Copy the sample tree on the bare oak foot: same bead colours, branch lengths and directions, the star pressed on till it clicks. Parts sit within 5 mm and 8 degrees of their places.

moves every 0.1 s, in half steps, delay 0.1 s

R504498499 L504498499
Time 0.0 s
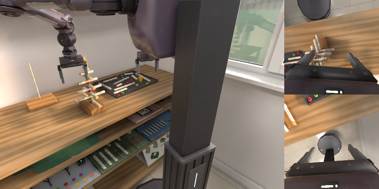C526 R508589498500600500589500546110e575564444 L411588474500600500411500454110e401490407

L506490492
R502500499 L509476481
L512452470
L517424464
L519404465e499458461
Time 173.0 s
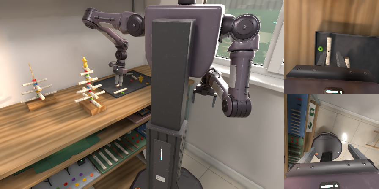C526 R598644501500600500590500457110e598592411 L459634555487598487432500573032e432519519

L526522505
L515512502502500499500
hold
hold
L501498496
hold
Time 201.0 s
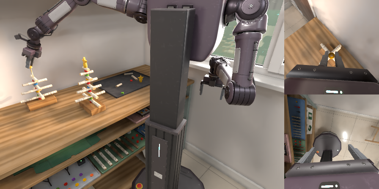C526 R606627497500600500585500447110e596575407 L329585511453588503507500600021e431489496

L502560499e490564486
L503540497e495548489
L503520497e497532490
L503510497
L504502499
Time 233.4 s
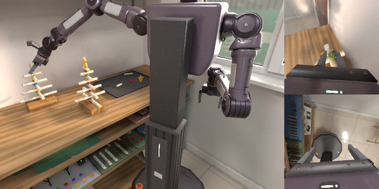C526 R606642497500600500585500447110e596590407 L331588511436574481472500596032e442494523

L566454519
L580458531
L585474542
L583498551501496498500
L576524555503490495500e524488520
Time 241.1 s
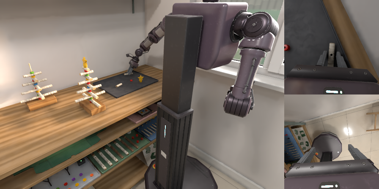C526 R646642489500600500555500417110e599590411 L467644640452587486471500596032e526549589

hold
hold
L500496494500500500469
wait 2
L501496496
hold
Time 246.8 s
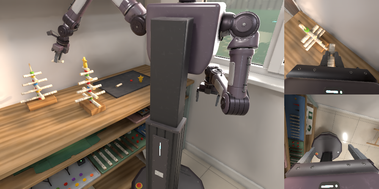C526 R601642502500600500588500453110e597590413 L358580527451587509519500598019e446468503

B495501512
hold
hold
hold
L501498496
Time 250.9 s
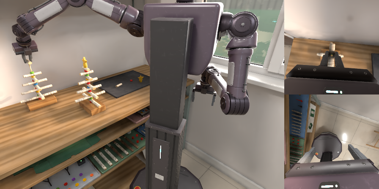C526 R598642503500600500590500456110e597590413 L330573512466587537573500568019e429488484

L502536499e491522490
L500550500e488530487
L500548500e488530487
L502536499e493524490
L504522499
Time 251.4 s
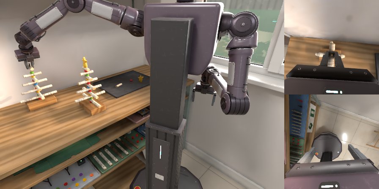C526 R598642503500600500590500456110e597590413 L330583512466587537573499568019e427493481

L504510499
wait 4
L502498499500500500513
hold
hold
hold
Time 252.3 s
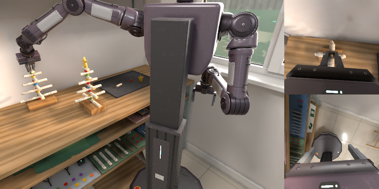C526 R598642503500600500590500456110e597590413 L330587513466587537573500568019e427495480

hold
hold
L505496496
L515486485
L526470474
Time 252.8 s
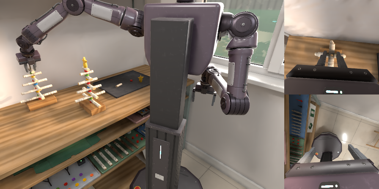C526 R598642503500600500590500456110e597590413 L331586512466587537573500568032e427493480

L537450471500504500500
L548438478500510500500
L551446496502522501500
L552464514505532503500
L554480528505536503500
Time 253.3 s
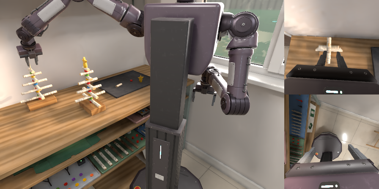C526 R598642503500600500590500456110e597590413 L342574508470586541581500559032e435479476

L560490535504536501500
L568496543504536501500
L574502548505536503500
L580510554504538501500
L584514559506538500500
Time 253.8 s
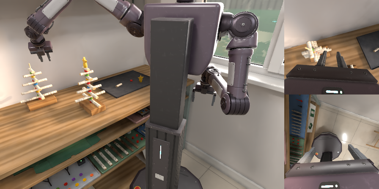C526 R598642503500600500590500456110e597590413 L357573518482584552595500532032e438474477

L585522563506534500500
L585526563504532501500
L585528563504532499500
L585530563504530499500
L582534562504528499500
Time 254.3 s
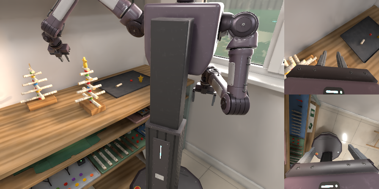C526 R598642503500600500590500456110e597590413 L380579535500581558600500500032e439472484

L582536562504528499500
L580536562504526499500
L580536560504524499500
L580538560504524499500
L580540560504524499500
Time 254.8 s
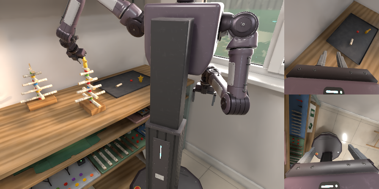C526 R598642503500600500590500456110e597590413 L404590555517579559596500472032e437476496

L577540559504522499500
L577540557504522499500
L579542557504522499500
L579542557502520499500
L576544555502520499500
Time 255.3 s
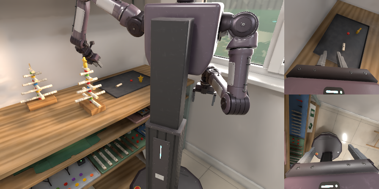C526 R598642503500600500590500456110e597590413 L426602572531577556588500452032e434484506

L576544555504520499500
L576544553504520499500
L577546553502518499500
L577546551502518499500
L578548548501518498500
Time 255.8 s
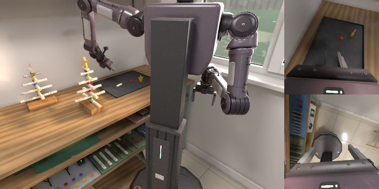C526 R598642503500600500590500456110e597590413 L447616588542575551577500437032e431499515

L580548546501518498500
L579548544502516499500
L578548540502510499500
L574546535
L561538524
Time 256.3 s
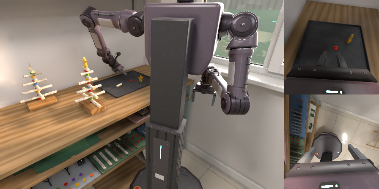C526 R598642503500600500590500456110e597590413 L468630601550574545568499427032e431520521

L544526515
L526516505
L515506502
hold
L501498498
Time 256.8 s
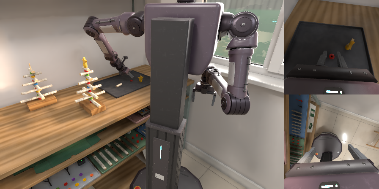C526 R598642503500600500590500456110e597590413 L477636604549574546568500427032e432526522

hold
hold
L501498498
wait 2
L503512497
L505524496501500502500
L505528495
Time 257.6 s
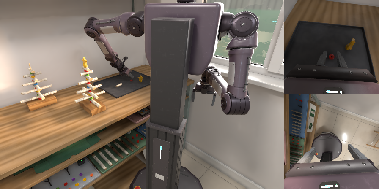C526 R598642503500600500590500456110e597590413 L478639604549574546568500427032e433529523

L501524498
L501518496
L499508498
L501502498
hold
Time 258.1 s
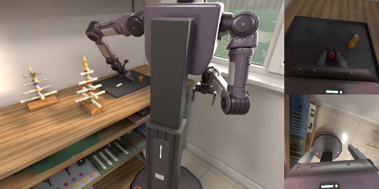C526 R598642503500600500590500456110e597590413 L478643604549574546568500427032e434532523

hold
hold
hold
hold
L499496498
hold
hold
hold
L501498498500500500468
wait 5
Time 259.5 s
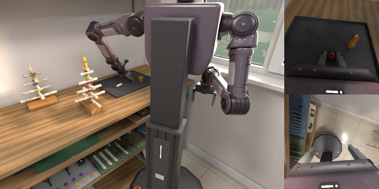C526 R598642503500600500590500456110e597590413 L478643604549575546568500427020e434532523

hold
hold
L499486496
L497464497
L486440494500498500500
L465422485500490500500
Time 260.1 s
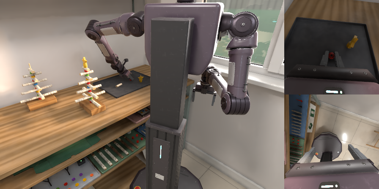C526 R598642503500600500590500456110e597590413 L477638604548575546568500427020e432526522

L447416476500480500500
L435418469500472500500e492404473
L429422468502466499500e496410466
L424428468501462498500
L421434464499462498500
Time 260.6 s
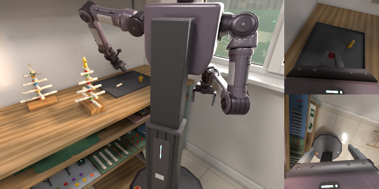C526 R598642503500600500590500456110e597590413 L460617597536574556584501446020e431499514

L421438462500462500500
L420440459501462502500
L417442457500464500500
L415444456500464500500
L414448454500462500500
